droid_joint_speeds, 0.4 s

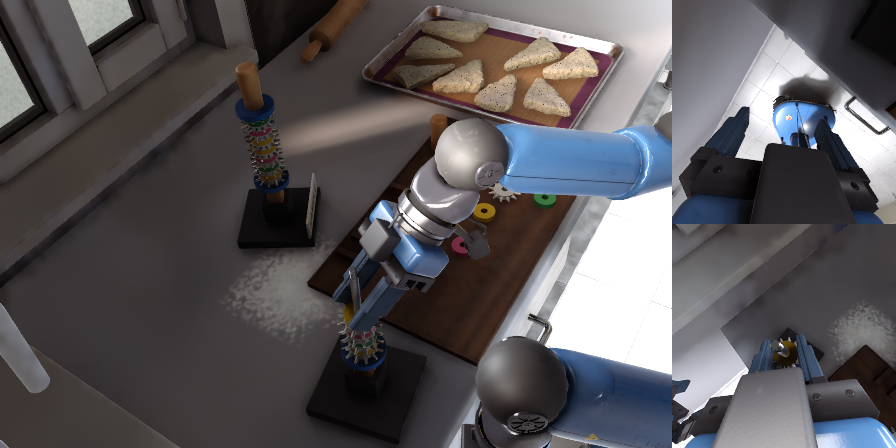R joints -28 29 86 3 -73 -4, 657 103 190, 56 36 -74, 53 -85 0, 35. L joints 6 11 104 0 -115 -6, 488 257 82, 0 0 -100, 0 -100 0, 94. Torso joints 789. Base. Camera 550 561 818, 17 -67 -72, -98 -14 -10

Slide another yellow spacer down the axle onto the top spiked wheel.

[0.00, -0.01, -0.02, 0.00, 0.02, 0.00, 0.49, 0.00, 0.00, 0.00, 0.00, 0.00, 0.00, 0.00, 0.000, 0.000, 0.000, 0.000]
